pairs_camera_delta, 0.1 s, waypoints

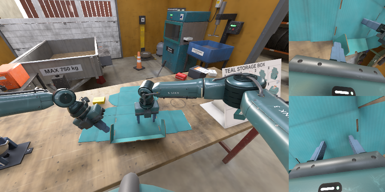R 9 129 601, -1 74 67, 99 -8 10, 69. L -167 146 495, 51 67 54, 86 -46 -23, 0. Base. Head -6 38. Camera 485, 0 -79 -61

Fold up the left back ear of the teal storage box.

R: position x=+0 y=+13 z=+9 rotation rx=-0.3 ry=+0.4 rz=-0.2 grip=+1 | L: position x=-43 y=-42 z=+48 rotation rx=-0.2 ry=-8.1 rz=+9.8 grip=+1 | base forward=+0 left=+0 turn_left=+0.0 | head pan=+0.8 tilt=-0.2
